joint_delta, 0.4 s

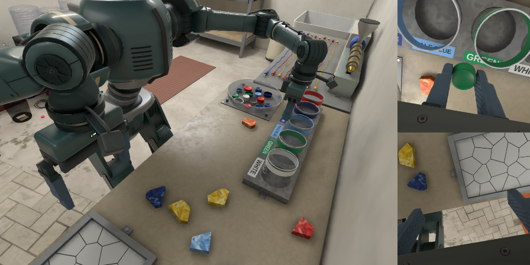R joints 110 88 -86 125 -75 110 -141, 305 -373 257, 0 0 -100, 1 -100 0, 110. L joints 88 41 -86 91 89 -94 52, 505 199 149, -1 0 -100, 3 -100 0, 30. Torso joints 393. Base. Camera 571 -520 585, -37 68 -64, 85 53 7

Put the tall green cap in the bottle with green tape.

R499501499502499498500500 L470378475344472550480497 T502 B500500500
